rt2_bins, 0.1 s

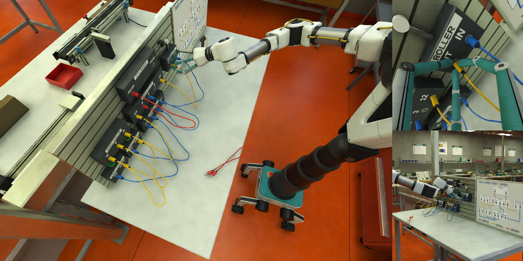R 816 -178 221, 83 -3 -55, -55 2 -83, 13, tips 0 -18 200, 11 1 197, -10 1 196. Base. Camera 492 507 899, 14 -47 -87, -95 -31 2

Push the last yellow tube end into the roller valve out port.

0 127 128 127 127 108 127 236 128 128 128 128 128 128 128 128 128 128 128 128
